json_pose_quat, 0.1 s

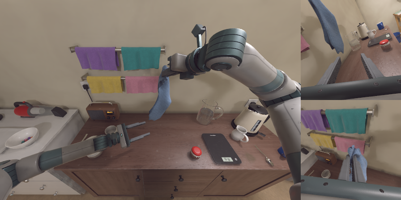R 598 -70 631, 78 38 -50, 31 -92 -23, 8. L 560 31 286, 44 -90 -9, -85 -38 -37, 65. Base. Head 0 35. Camera 143 1 802, 82 0 -58, 0 -100 0
{"right": {"position": [0.598, -0.070, 0.631], "rotation": [0.179, -0.862, -0.080, -0.467], "gripper": 0.008}, "left": {"position": [0.560, 0.031, 0.286], "rotation": [0.242, 0.540, -0.503, 0.630], "gripper": 0.065}, "base": [0.000, 0.000, 0.000], "head": [0.000, 0.610]}

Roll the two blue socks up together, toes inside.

{"right": {"position": [0.596, -0.065, 0.631], "rotation": [0.132, -0.850, -0.169, -0.482], "gripper": 0.006}, "head": [-0.002, 0.610]}
